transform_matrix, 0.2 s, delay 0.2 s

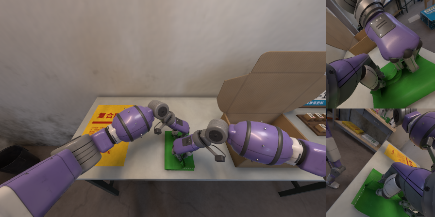R 343 -79 851, 0 0 -100, 3 100 0, 0, tips 14 35 125, 23 49 125, 6 52 126, -10 43 56. L 439 -84 852, 0 0 -100, 3 100 0, 0, tips 15 -35 125, 23 -49 125, 6 -50 125, -10 -43 56. Base. Head 0 46. Camera 134 0 1385, 70 0 -72, 0 -100 0
right matrix: -1.000 0.026 0.000 0.343 0.026 1.000 0.001 -0.079 0.000 0.001 -1.000 0.851; gripper: 0.000; thumb: 0.014 0.035 0.125; index: 0.023 0.049 0.125; middle: 0.006 0.052 0.126; ring: -0.010 0.043 0.056
left matrix: -0.999 0.033 0.002 0.439 0.033 0.999 0.002 -0.084 -0.002 0.002 -1.000 0.852; gripper: 0.000; thumb: 0.015 -0.035 0.125; index: 0.023 -0.049 0.125; middle: 0.006 -0.050 0.125; ring: -0.010 -0.043 0.056
base: 0.000 0.000 0.000
head: -0.001 0.802

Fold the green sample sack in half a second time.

right matrix: -1.000 0.027 0.001 0.343 0.027 1.000 0.000 -0.082 -0.001 0.000 -1.000 0.851; thumb: 0.016 0.055 0.117; index: 0.021 0.041 0.122; middle: 0.005 0.042 0.121
left matrix: -0.999 0.032 0.005 0.439 0.032 0.999 0.001 -0.086 -0.005 0.001 -1.000 0.851; thumb: 0.017 -0.054 0.118; index: 0.021 -0.041 0.122; middle: 0.005 -0.040 0.121; ring: -0.010 -0.044 0.056
